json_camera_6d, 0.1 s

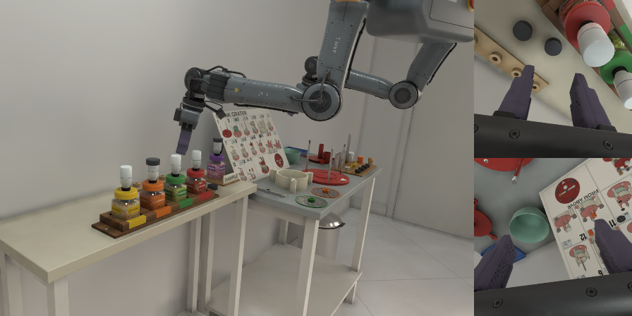R 271 -196 1555, -21 86 46, -85 6 -52, 94. L -166 -30 1101, -27 93 22, 3 24 -97, 44. Base. Camera 1220, 7 -97 -24
{"right": {"position": [0.271, -0.196, 1.555], "rotation": [0.476, 0.504, -0.721, -0.853, 0.065, -0.519], "gripper": 0.094}, "left": {"position": [-0.166, -0.030, 1.101], "rotation": [0.961, 0.258, 0.099, 0.034, 0.243, -0.969], "gripper": 0.044}, "base": [0.000, 0.000, 0.000]}

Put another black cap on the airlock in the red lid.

{"right": {"position": [0.271, -0.196, 1.555], "rotation": [0.476, 0.504, -0.721, -0.852, 0.064, -0.519], "gripper": 0.094}, "left": {"position": [-0.165, -0.003, 1.146], "rotation": [0.961, 0.277, 0.024, -0.044, 0.237, -0.970], "gripper": 0.044}, "base": [0.000, 0.000, 0.000]}
